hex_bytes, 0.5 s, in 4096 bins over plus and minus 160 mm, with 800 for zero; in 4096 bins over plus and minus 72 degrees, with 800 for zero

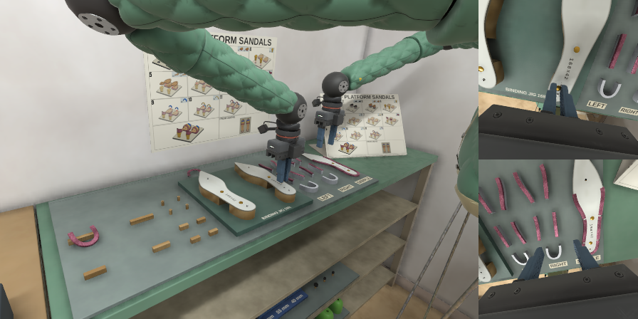R 333 311 971, 0 100 -1, 80 1 61, 58. L 145 353 747, 0 100 0, 80 0 60, 9. Camera 441, 2 37 93, 100 -4 0

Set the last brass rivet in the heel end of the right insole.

7FF80380080080080178C7DC84E838800800801FFF
